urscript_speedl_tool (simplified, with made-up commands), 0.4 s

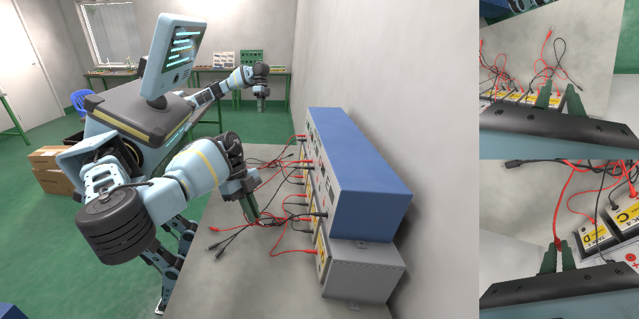R 28 446 449, 36 86 -37, 72 0 69, 11. L 107 375 1148, 0 94 -34, 50 30 82, 28. Base. Camera 1444, -1 51 86, 100 3 0

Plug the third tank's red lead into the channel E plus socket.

right: speedl(in_tool([-0.098, 0.178, -0.048, -0.62, 0.00, -1.04]), a=5)
right: rq_move(255)
left: speedl(in_tool([0.000, 0.000, 0.000, 0.00, 0.00, 0.00]), a=5)
left: rq_move(191)
set_base([0.000, 0.000, 0.000])
